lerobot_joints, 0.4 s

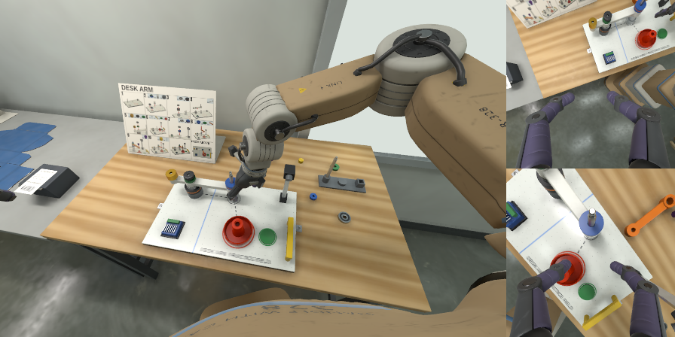R joints 101 7 -109 99 -64 -6 -116, 411 -63 966, 23 12 -96, 46 -89 0, 61, tips 0 -39 146, 0 39 147. L joints 150 61 -118 115 -84 31 -166, 357 358 1189, 23 -19 -95, -64 -77 0, 50, tips 0 34 146, 0 -33 147. Torso joints 568. Base. Head -13 49. Camera 94 -14 1434, 64 -15 -75, -22 -98 0
{"right_j1.pos": 101.0, "right_j2.pos": 7.3, "right_j3.pos": -109.3, "right_j4.pos": 99.2, "right_j5.pos": -63.8, "right_j6.pos": -6.3, "right_j7.pos": -116.3, "right_grip.pos": 48, "right_thumb_x.pos": 0.0, "right_thumb_y.pos": -38.6, "right_thumb_z.pos": 146.0, "right_index_x.pos": 0.0, "right_index_y.pos": 38.6, "right_index_z.pos": 147.0, "left_j1.pos": 149.8, "left_j2.pos": 61.0, "left_j3.pos": -118.2, "left_j4.pos": 115.2, "left_j5.pos": -83.7, "left_j6.pos": 31.0, "left_j7.pos": -165.9, "left_grip.pos": 40, "left_thumb_x.pos": 0.0, "left_thumb_y.pos": 33.6, "left_thumb_z.pos": 146.0, "left_index_x.pos": 0.0, "left_index_y.pos": -33.0, "left_index_z.pos": 146.7, "t1.pos": 567.7, "forward.pos": 0.0, "left.pos": 0.0, "turn_left.pos": 0.0, "pan.pos": -12.7, "tilt.pos": 48.7}

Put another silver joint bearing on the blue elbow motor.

{"right_j1.pos": 101.0, "right_j2.pos": 20.3, "right_j3.pos": -112.5, "right_j4.pos": 124.0, "right_j5.pos": -67.9, "right_j6.pos": -12.0, "right_j7.pos": -95.8, "right_grip.pos": 29, "right_thumb_x.pos": 0.0, "right_thumb_y.pos": -30.4, "right_thumb_z.pos": 145.0, "right_index_x.pos": 0.0, "right_index_y.pos": 28.0, "right_index_z.pos": 145.3, "left_j1.pos": 149.8, "left_j2.pos": 60.9, "left_j3.pos": -118.2, "left_j4.pos": 114.9, "left_j5.pos": -83.8, "left_j6.pos": 31.1, "left_j7.pos": -166.1, "left_grip.pos": 40, "left_thumb_x.pos": 0.0, "left_thumb_y.pos": 34.3, "left_thumb_z.pos": 146.0, "left_index_x.pos": 0.0, "left_index_y.pos": -32.8, "left_index_z.pos": 146.8, "t1.pos": 566.5, "forward.pos": 0.0, "left.pos": 0.0, "turn_left.pos": 0.0, "pan.pos": -12.7, "tilt.pos": 48.7}
